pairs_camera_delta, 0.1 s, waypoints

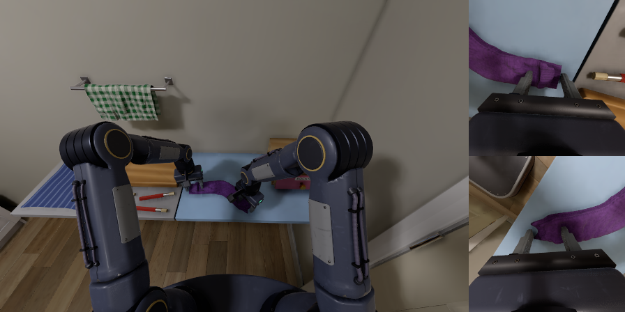R 51 204 762, -6 66 75, -67 -58 46, 58. L -183 142 822, 8 69 72, -98 17 -5, 58. Base. Camera 1483, 0 -70 -71

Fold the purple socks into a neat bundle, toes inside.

R: position x=+0 y=+6 z=+5 rotation rx=-0.5 ry=+0.4 rz=-0.3 | L: position x=+0 y=+8 z=+6 rotation rx=-0.2 ry=+0.0 rz=+0.1 | base forward=+0 left=+0 turn_left=+0.0
